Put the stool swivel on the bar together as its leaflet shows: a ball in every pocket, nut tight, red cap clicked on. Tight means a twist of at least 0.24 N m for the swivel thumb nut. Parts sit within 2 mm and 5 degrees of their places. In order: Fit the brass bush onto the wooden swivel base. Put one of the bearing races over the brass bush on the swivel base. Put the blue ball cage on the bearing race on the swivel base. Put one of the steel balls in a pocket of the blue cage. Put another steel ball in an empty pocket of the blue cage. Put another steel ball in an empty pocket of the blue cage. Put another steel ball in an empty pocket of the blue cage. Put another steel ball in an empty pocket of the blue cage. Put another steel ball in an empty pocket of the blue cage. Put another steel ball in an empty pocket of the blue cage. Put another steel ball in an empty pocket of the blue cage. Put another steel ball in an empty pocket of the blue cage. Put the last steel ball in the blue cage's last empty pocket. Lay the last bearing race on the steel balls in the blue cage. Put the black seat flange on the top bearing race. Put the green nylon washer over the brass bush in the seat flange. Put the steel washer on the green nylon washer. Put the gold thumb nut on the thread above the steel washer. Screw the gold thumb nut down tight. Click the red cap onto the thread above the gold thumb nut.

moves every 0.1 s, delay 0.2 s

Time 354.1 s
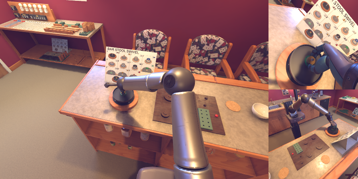C547 R482673405500600504496496600032t515523624i524570625m506569625r490540566l479539560e539573324

Rt500499500i499500500m500495500
Rt501511497i499494498m500495498r500500499l500500499
Rt502523493i498489496m500490495r500500497l500500497
Rt503533488i498484495m500486493l501500497
Rt504531489i498484495r500500497
Rm499486494r500500497l501501498
Ri498484495l501500498
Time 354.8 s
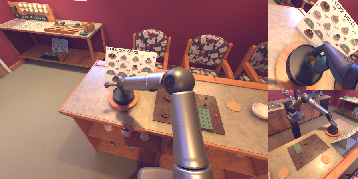C547 R482674405500600504496496600025t514526624i524567625m506565625r490540564l479539557e539573323

R500498499500502500500r500500497l500500498
R500498498500514500500r500500497l500500498
R500498498500528500500
R499498498501538500500r500501497l500501498e463509499
R499498498501539500500
